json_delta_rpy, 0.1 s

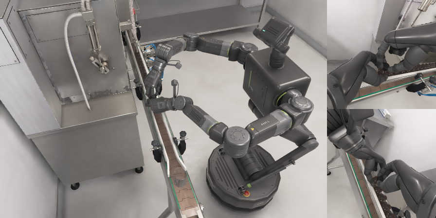R 590 -149 1012, 1 0 -100, 79 61 1, 11, tips 16 38 123, 24 63 125, 3 64 126, -10 43 56, -22 42 51. L 597 -146 975, 1 -81 -59, -100 -1 0, 24, tips 16 -28 124, 24 -65 125, 5 -68 124, -10 -43 56, -22 -42 51. Camera 757 784 1884, -15 -68 -72, -97 26 -4

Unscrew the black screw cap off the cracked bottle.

{"right": {"grip": 0.01}, "left": {"grip": 0.09}}
